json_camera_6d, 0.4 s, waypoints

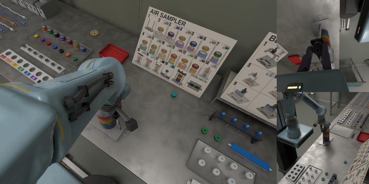R -83 71 484, -3 52 85, -55 71 -45, 27. Base. Camera 664, 4 -52 -86
{"arm": {"position": [-0.083, 0.071, 0.484], "rotation": [0.837, 0.482, -0.260, -0.546, 0.706, -0.450], "gripper": 0.027}, "base": [0.000, 0.000, 0.000]}

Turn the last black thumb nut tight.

{"arm": {"position": [-0.089, 0.063, 0.489], "rotation": [0.149, 0.849, -0.506, -0.988, 0.112, -0.103], "gripper": 0.023}, "base": [0.000, 0.000, 0.000]}
